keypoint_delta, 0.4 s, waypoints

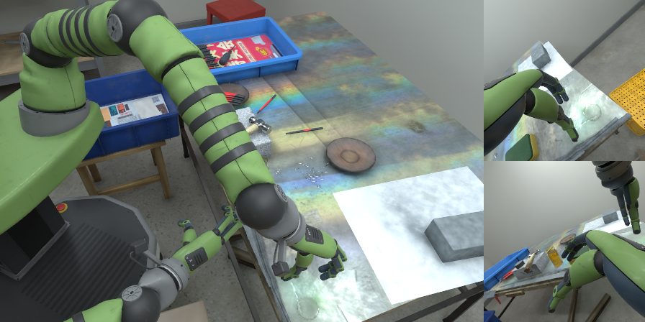R -83 670 461, -4 44 90, 96 -23 16, 88, tips 15 -11 143, 23 92 144, 6 93 144. L 129 681 335, -5 100 0, -99 -5 -12, 62, tips 15 -3 146, 23 -79 143, 6 -81 144. Camera 1462, 0 72 69, 100 0 0

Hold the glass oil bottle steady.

R500500500500500500500500501i500499500m500500500 L511499459493499502503500495t500502499i500499500m500500500
